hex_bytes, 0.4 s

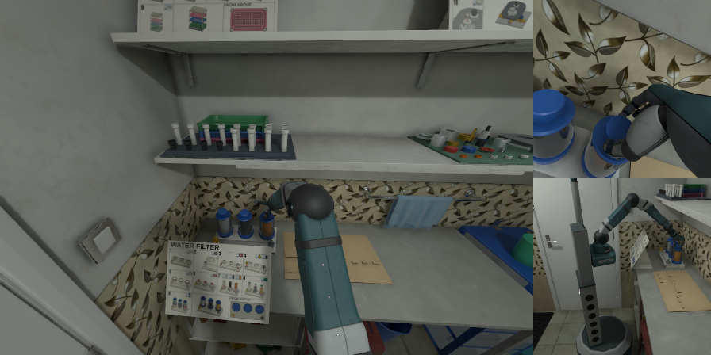R -2 651 726, -32 95 8, 24 0 97, 26, tips 17 19 124, 17 75 126, 6 45 63. Base. Camera 847, 0 50 86, 100 0 0

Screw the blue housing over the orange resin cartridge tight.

8407F48137F98067DDE877F07F0809800800800800800800801800802
